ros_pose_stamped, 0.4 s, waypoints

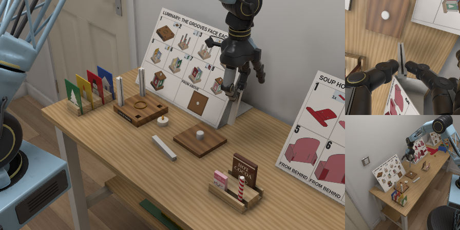R 705 -263 189, 2 -2 -100, 100 -2 2, 10, tips 0 -18 175, 30 103 173, 0 14 177, -30 104 172. Camera -317 -746 875, 68 47 -57, 57 -82 -1
pose: {position: {x: 0.7054, y: -0.2626, z: 0.1889}, orientation: {x: 0.713, y: 0.701, z: 0.003, w: 0.014}}
gripper: {position: 0.0096}
thumb: {thumb_x: 0.0000, thumb_y: -0.0185, thumb_z: 0.1753}
index: {index_x: 0.0303, index_y: 0.1026, index_z: 0.1727}
middle: {middle_x: 0.0000, middle_y: 0.0144, middle_z: 0.1774}
ring: {ring_x: -0.0303, ring_y: 0.1040, ring_z: 0.1720}

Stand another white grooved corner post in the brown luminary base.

pose: {position: {x: 0.6448, y: -0.1547, z: 0.1823}, orientation: {x: 0.549, y: 0.835, z: 0.012, w: 0.031}}
gripper: {position: 0.0000}
thumb: {thumb_x: 0.0000, thumb_y: -0.0086, thumb_z: 0.1718}
index: {index_x: 0.0303, index_y: 0.0951, index_z: 0.1758}
middle: {middle_x: 0.0000, middle_y: -0.0015, middle_z: 0.1711}
ring: {ring_x: -0.0303, ring_y: 0.0977, ring_z: 0.1750}
